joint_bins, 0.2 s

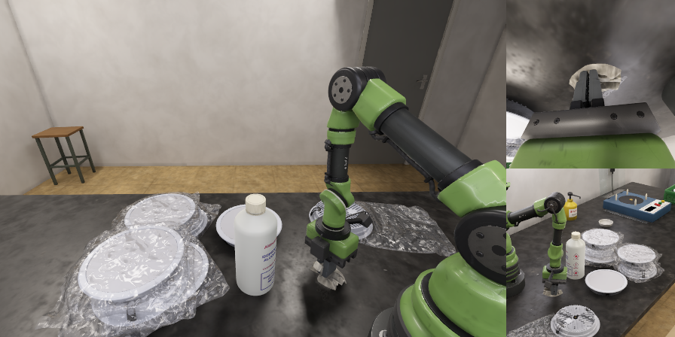R joints 20 57 130 2 -5 -101, 209 -76 14, -4 1 -100, -99 14 4, 2. Camera 64 314 439, 63 -65 -43, -72 -69 0

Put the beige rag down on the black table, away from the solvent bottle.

127 128 117 126 140 125 0
